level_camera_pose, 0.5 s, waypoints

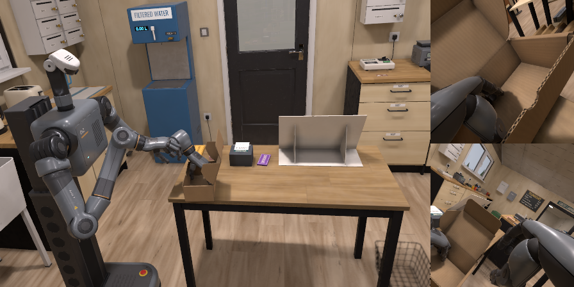R -231 648 1215, 41 90 14, 90 -43 8, 40, tips 16 19 123, 26 75 125, 6 75 124, -15 75 121. L -145 879 1401, -4 100 1, -91 -4 42, 88, tips 18 1 124, 29 -103 125, 6 -105 124, -17 -101 122. Base. Camera 1725, -4 44 90, 100 8 0
R442662554541590514590457508040t500500500i500500500m500500500r500500500 L464720600496600501409496542088t500500500i500500500m500500500r500500500 B500500500

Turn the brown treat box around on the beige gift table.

Ri500499500m500499500 L466720605497600502421496561096t505520495i500501501m500502501r498480491
